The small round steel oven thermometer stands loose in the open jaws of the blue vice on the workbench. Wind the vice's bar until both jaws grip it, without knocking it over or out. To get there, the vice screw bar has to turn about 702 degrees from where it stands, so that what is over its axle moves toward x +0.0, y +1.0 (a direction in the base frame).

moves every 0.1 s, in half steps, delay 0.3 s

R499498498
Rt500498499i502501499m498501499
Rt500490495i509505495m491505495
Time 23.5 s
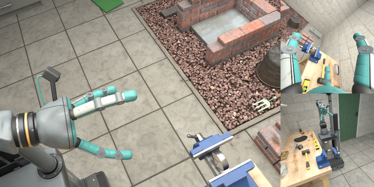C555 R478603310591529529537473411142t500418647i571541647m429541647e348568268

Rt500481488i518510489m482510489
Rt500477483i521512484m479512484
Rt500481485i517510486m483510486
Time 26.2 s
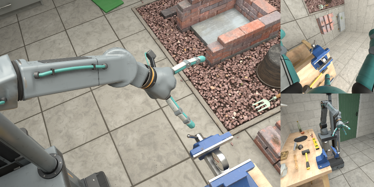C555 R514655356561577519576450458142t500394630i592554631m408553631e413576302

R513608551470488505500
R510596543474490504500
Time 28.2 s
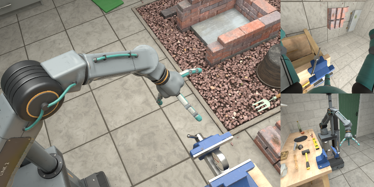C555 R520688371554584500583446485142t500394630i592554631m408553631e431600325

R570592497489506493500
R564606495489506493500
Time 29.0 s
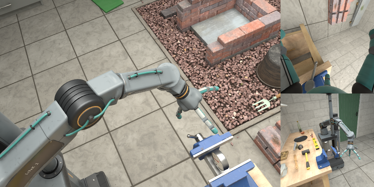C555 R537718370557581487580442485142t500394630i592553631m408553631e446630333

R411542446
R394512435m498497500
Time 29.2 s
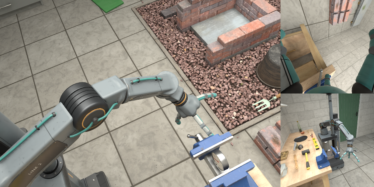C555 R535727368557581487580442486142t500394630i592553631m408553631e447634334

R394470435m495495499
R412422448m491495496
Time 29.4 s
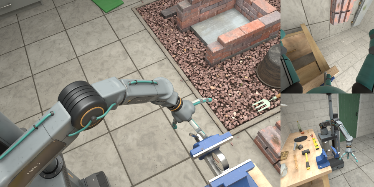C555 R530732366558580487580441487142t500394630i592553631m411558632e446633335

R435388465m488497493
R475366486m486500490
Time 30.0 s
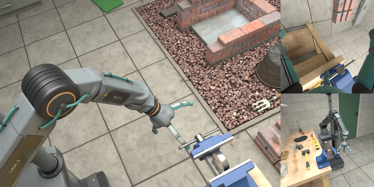C555 R512716357558581488580441487142t500394630i592553631m416544639e436609330

R620500551m491514487
R608550547m495514489
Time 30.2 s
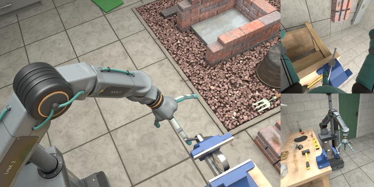C555 R516707359557581487579441485142t500394630i592554631m408542635e434605328

R584590537m499510494
R542618516m504504500
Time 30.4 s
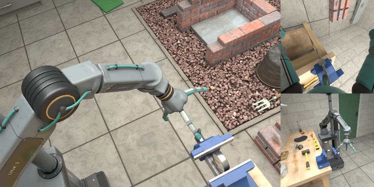C555 R526704363557581487579441484142t500394630i592554631m401547629e437609328

R505632496m505502503
R460624474m507499505
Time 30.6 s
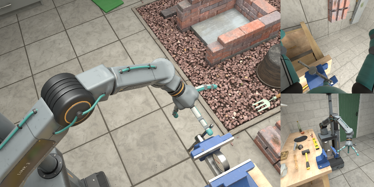C555 R535708367557581486579441484142t500394629i592554631m394557618e442620331

R425604455m507496507
R401566441m508493507
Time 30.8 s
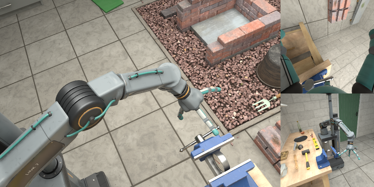C555 R539718369557581485579441485142t500394629i592554631m396562618e446631333

R387524433m505492504
R391472437m499494498
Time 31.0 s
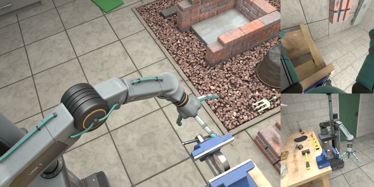C555 R536728367558580485579441487142t500394629i592553631m401565620e447635334

R402426445m492496491
R433388463m486498485
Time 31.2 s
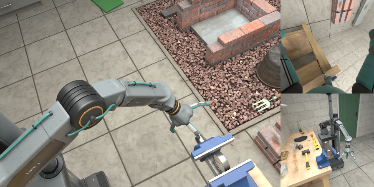C555 R528733363558580486579441488142t500394629i592553631m409562630e446632334

R464366484m482501479
R508362505m480504476
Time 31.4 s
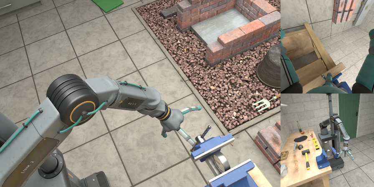C555 R519731358558581487580441488142t500394629i592553631m415557636e443624333

R547374523m483507477
R585406538m488507480
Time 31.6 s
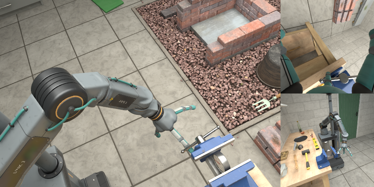C555 R513723355558581488580441487142t500394629i592554631m413552637e439614331

R608446547m493507485
R615500551m497506488
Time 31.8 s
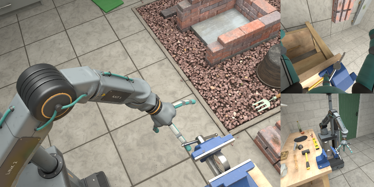C555 R514712356557581488580441486142t500394629i592554631m403549631e435607328

R609544546m500506491
R580586532m502506493
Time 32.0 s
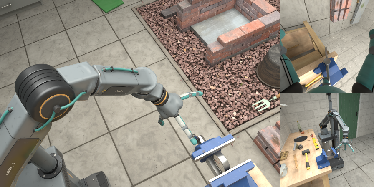C555 R521704359557581487579441484142t500394629i592554631m396551624e435606327

R547610517m504505495
R513608501m503505495
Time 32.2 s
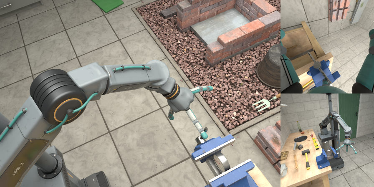C555 R531705364557581487579441484142t500394629i592554631m393553619e439613329

R493590492m503503495
R482562487m501501495
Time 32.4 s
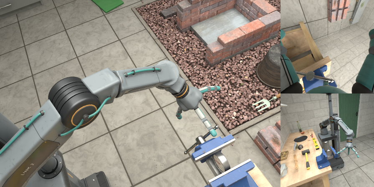C555 R538712367557581486579441485142t500394629i592554631m393558618e444624331

R480542486m500500495
R484524491m500499495
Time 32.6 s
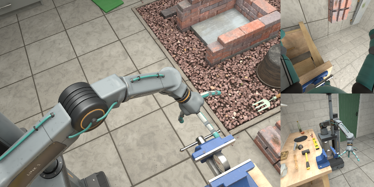C555 R539721367557581485580441486142t500394629i592554631m396562618e447632333

Rm500499495
Rm499498495
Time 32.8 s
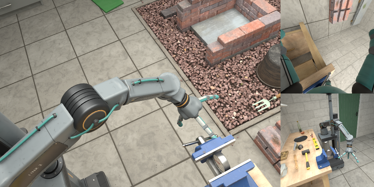C555 R537726366558581486580441487142t500394629i592554631m397564618e448635334

Rm499498495
Rm499498495
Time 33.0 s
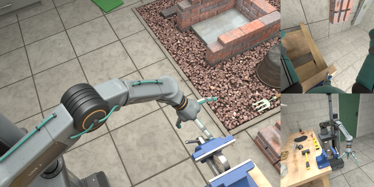C555 R536728366557581486580441487142t500394629i592554631m397564618e448634334

Rm499498495
R497500497m498497495
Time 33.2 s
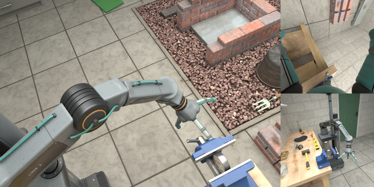C555 R536728366557581486580441486142t500394629i592554631m397564618e447634334

R493502494m498497494
R491506493m498497494
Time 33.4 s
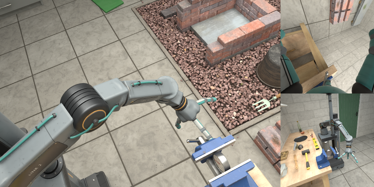C555 R536728366557581487580441486142t500394629i592554631m397563618e447634333

R490508491m498497494
R488510492m497497494
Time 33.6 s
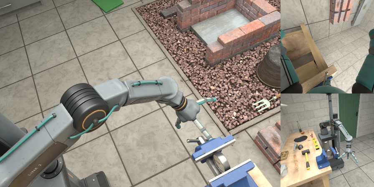C555 R536728366557581487580441486142t500394629i592554631m397562619e447634333

R488508492m498497494
R488508492m498497494
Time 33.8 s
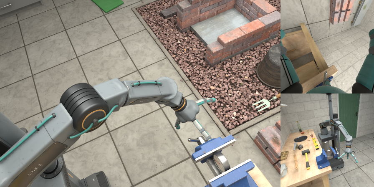C555 R535729365557581487580441487142t500394629i592554631m397561619e447634333

R488508492m498498494
R488508492m498499493
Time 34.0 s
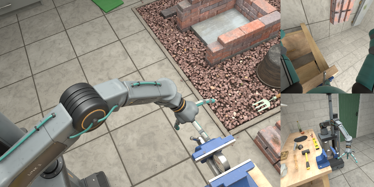C555 R534730365557581487580441487142t500394629i592554631m396560619e447633333

R488506490m499499493
R488506490m499500494
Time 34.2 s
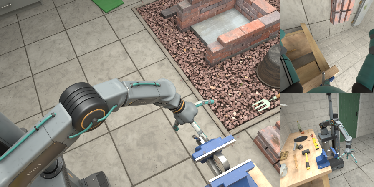C555 R533731364557581487580441487142t500394629i592554631m396559619e447633333

R488504490m499500494
R488504490m499500493
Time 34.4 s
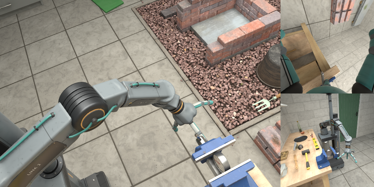C555 R533731364557581487580441487142t500394629i592554631m396559619e447633333

R488504490m499500493
R488504490m498499493
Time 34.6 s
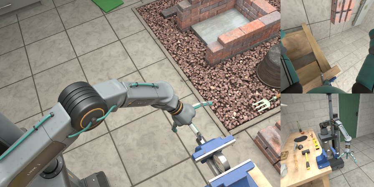C555 R532732363557581487580441487142t500394629i592554631m396559620e447632333

R487504488m498499493
R485502489m498499493
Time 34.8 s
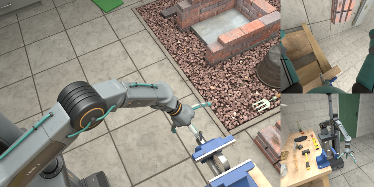C555 R531732363557581487580441487142t500394629i592554631m397559620e447632333

R485502489m498499493
R485502489m497499492
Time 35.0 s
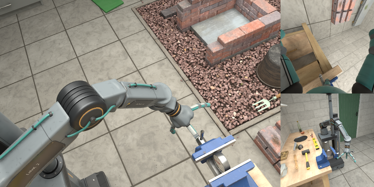C555 R530733362557581487580441487142t500394629i592554631m397560620e446631333

R485500489m496499491
R484500487m495498491
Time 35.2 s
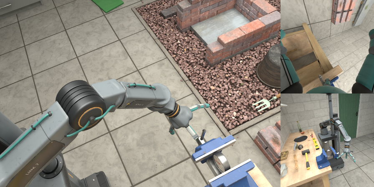C555 R529733362557581487580441487142t500394629i592554631m398560621e446630333

R501498497502502499500m495497491
Rm494497490
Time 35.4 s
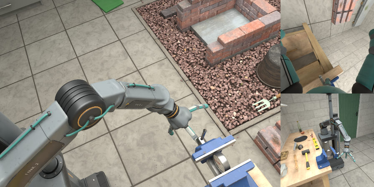C555 R528734361557581487580442488142t500394629i592554631m399560622e446630333

Rm494497490
Rm495498490
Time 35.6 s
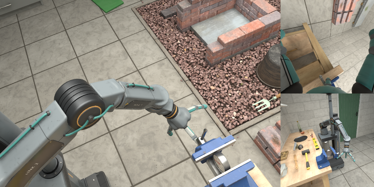C555 R527734361557581487581442489142t500394629i592554631m401561623e446629333

Rm496499491
Rm496499491
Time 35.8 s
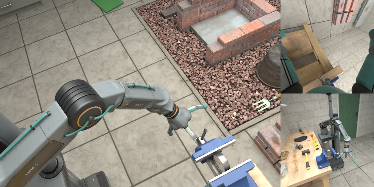C555 R528734361557581487581442489142t500394629i592554631m398558622e446629333

R501498497503506497500m496500491
R504494500506506498500m496500491
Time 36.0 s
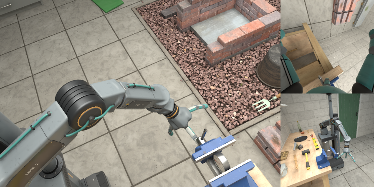C555 R528734361557581487581442489142t500394629i592554631m398558622e446630333

R505486509507504497500m497500491
R504472522511502500500m497500491
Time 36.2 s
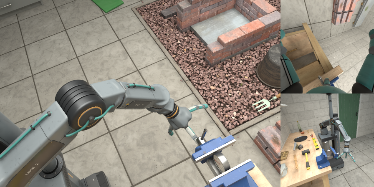C555 R528734361557581487581442488142t500394629i592554631m398558622e446630333

R495456538515498501500m498501492
R480440550521494505500m504500502
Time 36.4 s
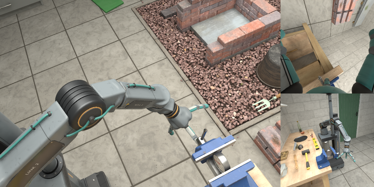C555 R528734362557581487580442487142t500394629i592554631m397558621e446630333

R464426552524490506500m508498507
R452414544522490507500m508498507
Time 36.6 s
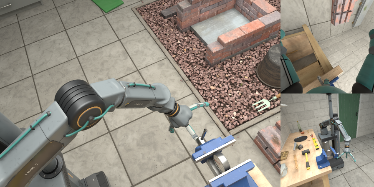C555 R529732364557582490580442485142t500394629i592554631m396557620e446629333

R448406532517490506500t500497497i503502497
R449400517513492506500
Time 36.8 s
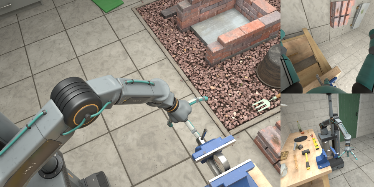C555 R527727368556583495581444483142t500394629i592553631m398557623e444626333

R453396505508494505500t500498498
R459394494
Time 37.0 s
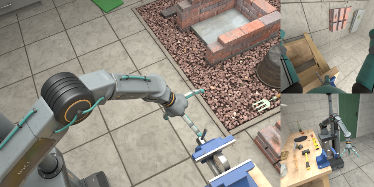C555 R523720372555584502583447482142t500394629i592554631m406554631e442620332

R463392488
R468392484
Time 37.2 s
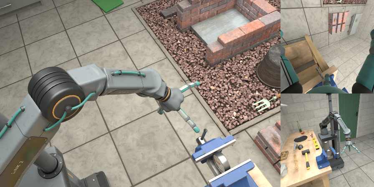C555 R519711374553584507584448482142t500392627i594555630m407553632e438612330

R470390482
R473390480
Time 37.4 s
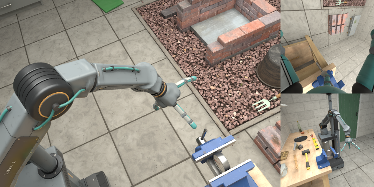C555 R515703374552585508584449482142t500392627i594555630m408553633e434605328

R476398481498502501500
R482420486
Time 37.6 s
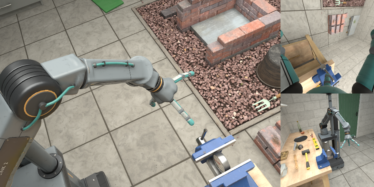C555 R513694373552585508585450482142t500392627i594555630m408553633e430599325

R488448490
R495472493
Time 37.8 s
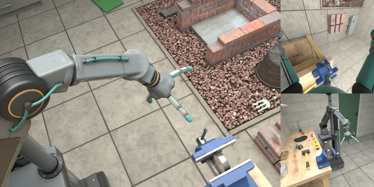C555 R511685371552585508585450482142t500392627i594555630m408553633e426594322

R498488494
hold
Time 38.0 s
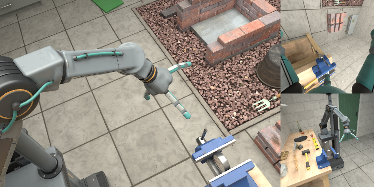C555 R509678370552585507584450482142t500392627i594555630m408553633e423590319

R499498496499500498500
hold
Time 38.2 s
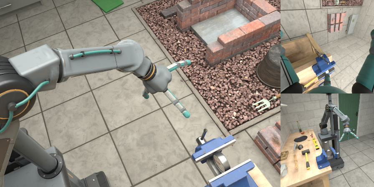C555 R509676370552585507585450482142t500392627i594555630m408553633e422589319

hold
hold
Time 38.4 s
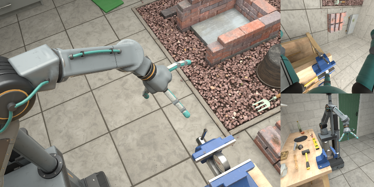C555 R509676370552585507585450482142t500392627i594555630m408553633e422589318

hold
hold
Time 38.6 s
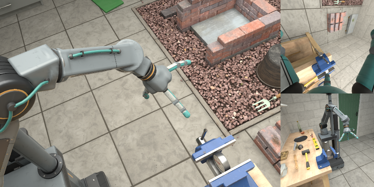C555 R509676370553585507584449482142t500392627i594555630m408553633e422589318

hold
hold
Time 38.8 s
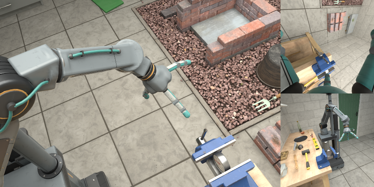C555 R509676370553585507584449482142t500392627i594555630m408553633e422589318

hold
hold
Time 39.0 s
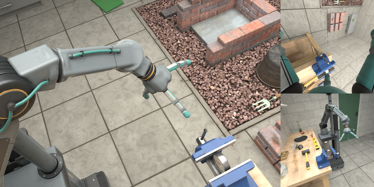C555 R509676370553585507584449482142t500392627i594555630m408553633e422589319

hold
hold
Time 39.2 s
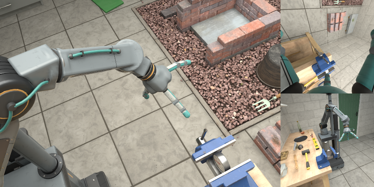C555 R509676370553585507584449482142t500392627i594555630m408553633e422589319

hold
hold
